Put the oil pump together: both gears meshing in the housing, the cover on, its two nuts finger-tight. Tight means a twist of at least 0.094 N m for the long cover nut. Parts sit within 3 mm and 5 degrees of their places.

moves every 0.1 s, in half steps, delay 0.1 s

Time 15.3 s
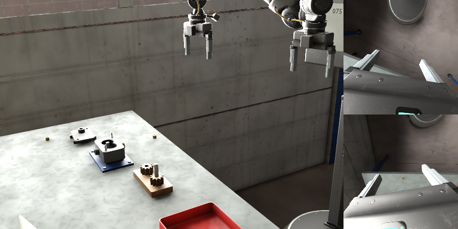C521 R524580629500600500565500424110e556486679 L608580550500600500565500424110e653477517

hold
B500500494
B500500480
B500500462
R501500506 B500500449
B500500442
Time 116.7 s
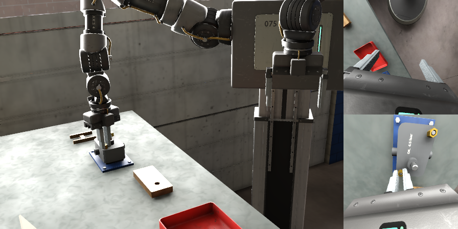C521 R440634545500600500578500562012e442504563 L574580477500600500597500478110e630477476

R501500501500614500500
R501500501500614500500e498506515
R501500501500616500500
R501500501500616500500
R501500501500616500500e496508514
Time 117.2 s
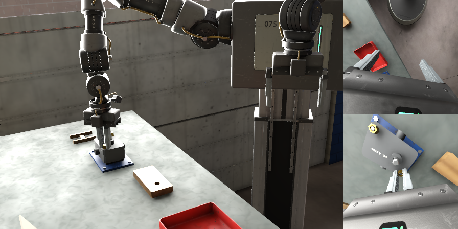C521 R440634545500600500591500459012e441506567 L574580477500600500597500478110e630477476

R501500501500606500500
R501500501500566500500
R501500501500522500510
R501500501500504500508
hold
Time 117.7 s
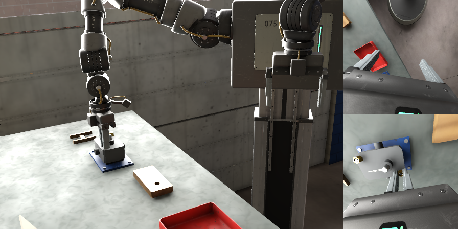C521 R440634545500600500550500413012e441507570 L574580477500600500597500478110e630477476

hold
hold
hold
hold
hold
hold
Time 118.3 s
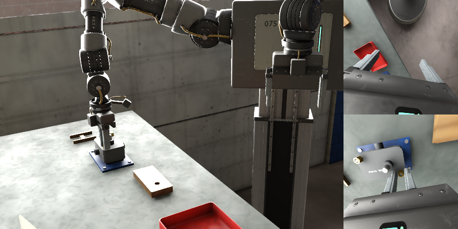C521 R441635545500600500550500413020e441507570 L574580477500600500597500478110e630477476

R501498501500452500500e504492486
R500498500500402500500
R501500499500386500500
R501500499500386500500e502494485
R501500501500386500500
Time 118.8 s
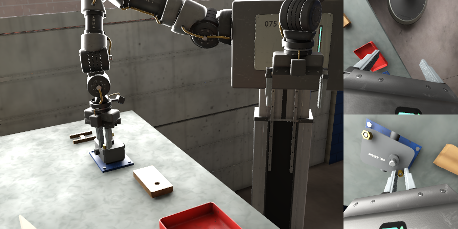C521 R441635545500600500594500465020e441506568 L574580477500600500597500478110e630477476

R500500500500386500500
R500500500500384500500e502494482
R500500500500384500500
R500498500500384500500
R500498500500386500500e505494482
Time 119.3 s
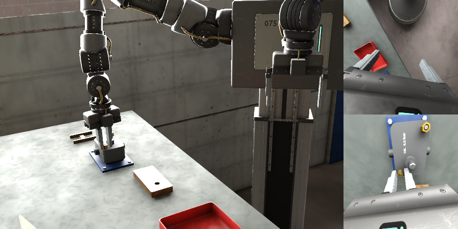C521 R441635545500600500575500567020e442505563 L574580477500600500597500478110e629477476

R501500501500384500500
R501500501500386500500e504494480
R500498500499386501500
R500500500499384501500e504496480
R500500500500384500500
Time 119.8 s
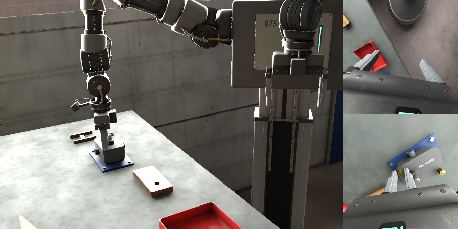C521 R441634545500600500475500597020e443503559 L574580477500600500597500478110e630477476

R500500500500386500500
R501500499500386500500e505496482
R501500501500386500500
R501498501500386500500e505496479
R500498500500384500500
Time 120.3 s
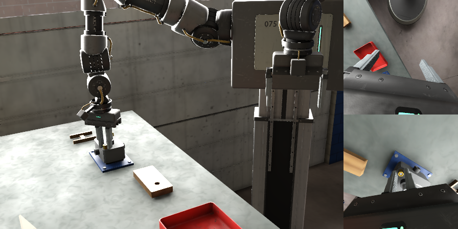C521 R441635545500600500403500523020e444503554 L574580477500600500597500478110e630477477

R500500500500384500500
R500500500500386500500e505500482
R500500500500386500500
R501500499500394500480
R500498500500434500500e504500486
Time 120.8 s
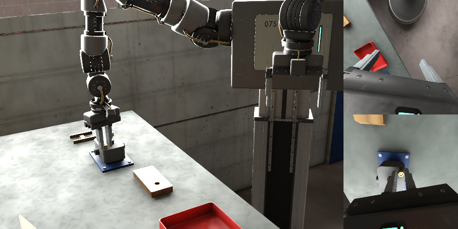C521 R441635545500600500434500425020e446502548 L574580477500600500597500478110e630477477

R501498501500478500500
hold
R501500501501500499500
hold
hold
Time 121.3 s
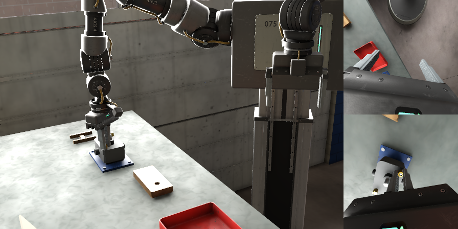C521 R441634545500600500451500413013e446502547 L574580477500600500597500478110e630477476

hold
R501500501500546500500
R501500501500592500500
R501500501500608500500e495502518
R501500501500606500500
R503500503500608500500e495502515
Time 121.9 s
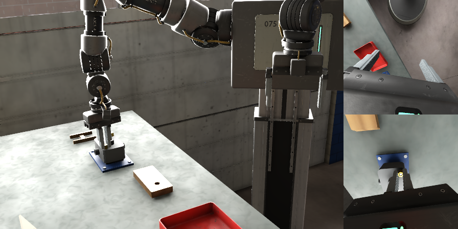C521 R441634545500600500413500451012e445502550 L574580477500600500597500478110e630477476

R503500503500608500500
R503500503500608500500
R503500503500610500500e496504517
R503500503500608500500
R503500503500608500500e496504514
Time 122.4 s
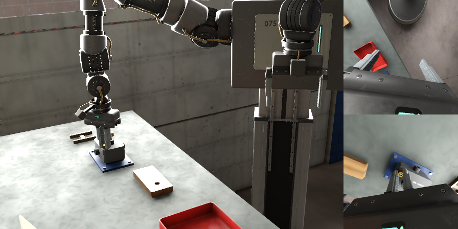C521 R440635545500600500413500550012e444502555 L574580477500600500597500478110e630477476

R503500503500608500500
R503500503500608500500
R503500503500608500500e496504514
R504500502500608500500
R504500502500608500500
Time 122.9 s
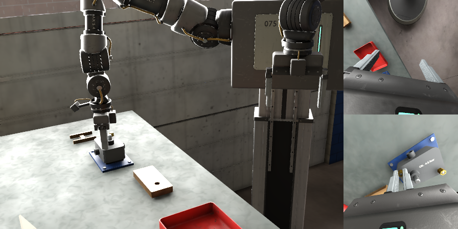C521 R440635545500600500498500600012e443503559 L574580477500600500597500478110e630477476

R504500502499608499500e496506517
R504500502499608499500
R504500502501608499500
R503500500501608499500e496506514
R503500500499602499500
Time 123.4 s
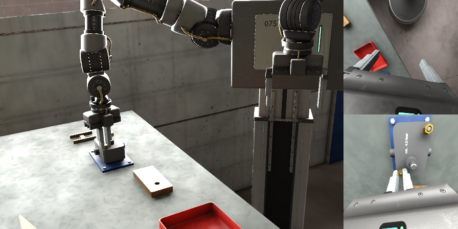C521 R440635545500600500585500553013e442505564 L574580477500600500597500478110e630477476

R503500500499578499500e498504510
R503500500500550500500
R501500501500532500500
R503500500500522500500
hold
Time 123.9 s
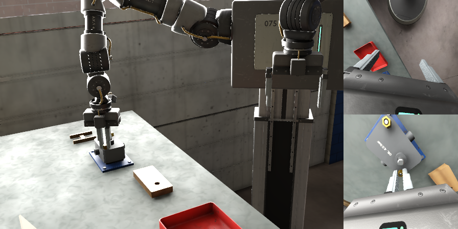C521 R440635545500600500600500492013e441506566 L574580477500600500597500478110e630477476

hold
hold
R503500500500502500510
hold
hold
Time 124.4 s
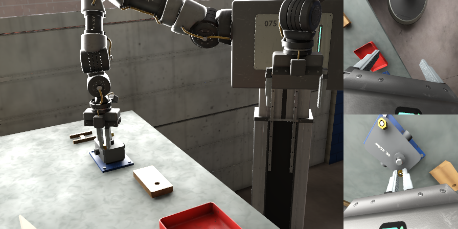C521 R441635545500600500599500487015e441506566 L574580477500600500597500478110e630477476

hold
R500490500
R499474501
R507456507500498500511
R521442524
